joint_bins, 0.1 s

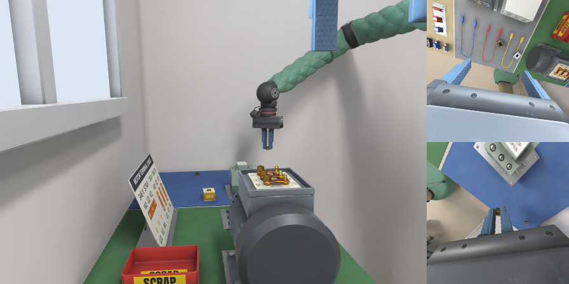R joints 37 91 -66 113 78 -63 -27, 521 -638 164, 0 0 -100, 78 -62 0, 12. L joints 81 60 -76 109 88 -97 48, 735 347 432, 0 0 -100, 0 -100 0, 110. Torso joints 870. Base. Camera 861 558 389, -10 -98 -16, -99 11 -3

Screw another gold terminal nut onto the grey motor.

130 126 131 134 126 121 113 0 128 128 128 128 128 128 128 255 128 128 128 128
